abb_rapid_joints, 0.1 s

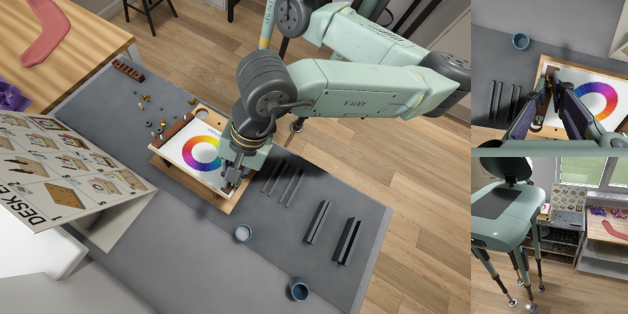R joints -74 98 72 118 86 91 -61, 685 104 915, 26 2 -97, 26 -96 6, 11. Torso joints 592. Base. Camera 807 169 1375, -34 -18 -92, -57 82 5
MoveAbsJ [-74.1,98.2,72.5,117.9,85.8,91.4,-61.1], vmax, fine, tool0;
g_MoveTo 11.0;
Set_torso [591.9];
Set_base [0.0,0.0,0.0];

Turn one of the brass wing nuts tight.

MoveAbsJ [-73.9,97.3,71.9,117.8,86.1,92.3,-32.5], vmax, fine, tool0;
g_MoveTo 0.2;
